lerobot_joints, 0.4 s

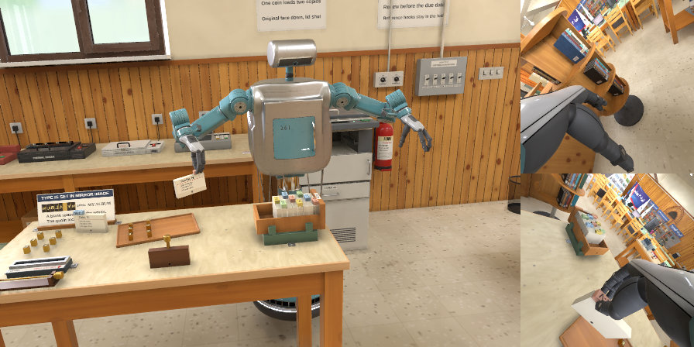R joints -17 54 45 121 80 -84 -20, 352 -448 207, 3 -2 -100, 89 45 1, 13, tips 15 33 124, 21 60 125, 4 61 125. L joints -29 62 47 136 49 -90 51, 345 470 220, 0 0 -100, -85 -52 0, 96, tips 15 12 123, 21 -106 124, 4 -106 125. Torso joints 347. Base. Camera 1844 -405 631, -95 13 -30, 15 99 -5
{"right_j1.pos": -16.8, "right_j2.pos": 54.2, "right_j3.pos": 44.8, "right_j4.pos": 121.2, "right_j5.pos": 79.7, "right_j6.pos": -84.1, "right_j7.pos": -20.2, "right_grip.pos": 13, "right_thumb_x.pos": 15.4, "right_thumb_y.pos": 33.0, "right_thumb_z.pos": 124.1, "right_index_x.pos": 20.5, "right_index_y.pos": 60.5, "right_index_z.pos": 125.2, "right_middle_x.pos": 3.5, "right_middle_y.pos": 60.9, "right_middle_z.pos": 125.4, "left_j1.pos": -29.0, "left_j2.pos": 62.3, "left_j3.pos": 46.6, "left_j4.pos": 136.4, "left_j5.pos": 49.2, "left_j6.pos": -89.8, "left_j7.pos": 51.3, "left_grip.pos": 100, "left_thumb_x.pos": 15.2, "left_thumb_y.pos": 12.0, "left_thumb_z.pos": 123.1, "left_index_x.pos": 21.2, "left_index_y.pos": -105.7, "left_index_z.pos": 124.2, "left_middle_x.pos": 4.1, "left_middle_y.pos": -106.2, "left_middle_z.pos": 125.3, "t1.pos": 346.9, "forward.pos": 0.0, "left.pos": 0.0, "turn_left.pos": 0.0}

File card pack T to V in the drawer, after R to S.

{"right_j1.pos": 2.0, "right_j2.pos": 66.4, "right_j3.pos": 15.9, "right_j4.pos": 116.0, "right_j5.pos": 86.7, "right_j6.pos": -74.5, "right_j7.pos": -25.5, "right_grip.pos": 1, "right_thumb_x.pos": 17.2, "right_thumb_y.pos": 51.9, "right_thumb_z.pos": 117.5, "right_index_x.pos": 20.1, "right_index_y.pos": 48.2, "right_index_z.pos": 121.1, "right_middle_x.pos": 4.5, "right_middle_y.pos": 53.9, "right_middle_z.pos": 122.4, "left_j1.pos": -29.1, "left_j2.pos": 62.2, "left_j3.pos": 46.5, "left_j4.pos": 136.4, "left_j5.pos": 49.1, "left_j6.pos": -89.6, "left_j7.pos": 51.3, "left_grip.pos": 100, "left_thumb_x.pos": 15.2, "left_thumb_y.pos": 12.0, "left_thumb_z.pos": 123.1, "left_index_x.pos": 21.2, "left_index_y.pos": -105.7, "left_index_z.pos": 124.2, "left_middle_x.pos": 4.1, "left_middle_y.pos": -106.2, "left_middle_z.pos": 125.3, "t1.pos": 347.5, "forward.pos": 0.0, "left.pos": 0.0, "turn_left.pos": 0.0}
